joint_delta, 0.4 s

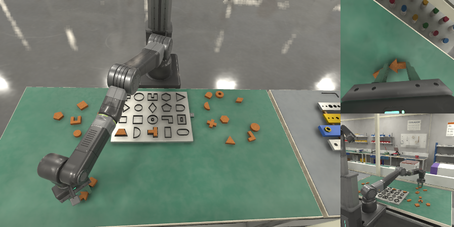R joints 21 79 12 7 84 -60, 786 -316 23, 11 9 -99, 62 -78 0, 47. Torso joints 421. Base. Camera 1004 -47 853, -59 9 -80, 6 100 7

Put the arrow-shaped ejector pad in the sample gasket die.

R502372703499421535490
